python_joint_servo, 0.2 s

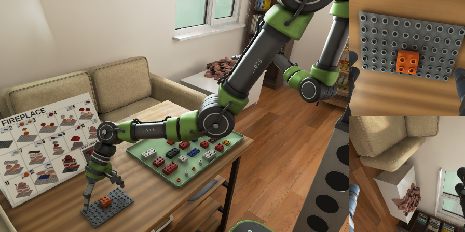R joints 25 -6 115 0 -89 -13, 538 -409 270, 83 -23 -50, 51 -4 86, 126, tips 0 -75 146, 12 74 147, -12 74 147. L joints 33 16 61 -37 -63 -107, 463 536 49, -3 -5 -100, -5 100 -5, 126, tips 0 74 146, 12 -72 147, -12 -73 147. Torso joints 747. Base. Camera -146 858 751, 58 -64 -50, -72 -69 4
right.servo_j([0.433, -0.096, 2.014, -0.001, -1.561, -0.227])
right.gripper.move(0.126)
right.move_thumb(0.000, -0.075, 0.146)
right.move_index(0.012, 0.074, 0.147)
right.move_middle(-0.012, 0.074, 0.147)
left.servo_j([0.578, 0.284, 1.062, -0.646, -1.097, -1.875])
left.gripper.move(0.126)
left.move_thumb(0.000, 0.074, 0.146)
left.move_index(0.012, -0.072, 0.147)
left.move_middle(-0.012, -0.073, 0.147)
torso.move(0.747)
base.move(0.000, 0.000, 0.000)

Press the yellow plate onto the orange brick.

left.servo_j([0.575, 0.279, 1.072, -0.645, -1.103, -1.877])
left.move_thumb(0.000, 0.071, 0.146)
left.move_index(0.012, -0.069, 0.147)
left.move_middle(-0.012, -0.070, 0.147)
